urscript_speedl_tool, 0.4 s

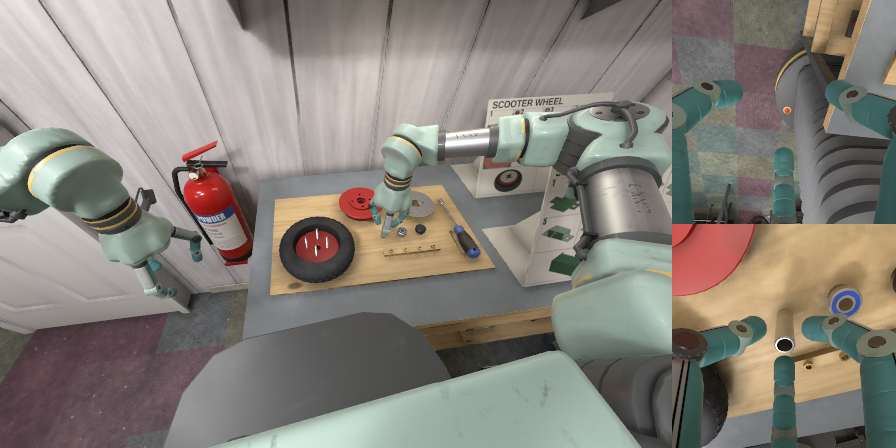R 138 496 419, 0 100 0, 73 0 -68, 31, tips 0 -24 146, 21 12 147, -20 12 147. L -315 406 228, 0 100 1, 70 0 71, 70, tips 0 43 147, 37 -21 147, -37 -21 147. Base. Head -13 49. Camera 556, 0 76 65, 100 0 0

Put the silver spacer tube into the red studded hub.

speedl(in_tool([0.001, 0.002, 0.001, 0.00, 0.00, 0.00]), a=5) # right
rq_move(210) # right
set_thumb([0.000, 0.014, -0.001]) # right
set_index([-0.011, -0.008, -0.001]) # right
set_middle([0.013, -0.008, 0.000]) # right
speedl(in_tool([-0.001, 0.001, 0.000, 0.00, 0.00, 0.00]), a=5) # left
rq_move(130) # left
set_thumb([0.000, 0.000, 0.000]) # left
set_index([0.000, 0.000, 0.000]) # left
set_middle([0.000, 0.000, 0.000]) # left
set_base([0.000, 0.000, 0.000])
set_head([0.00, 0.00])
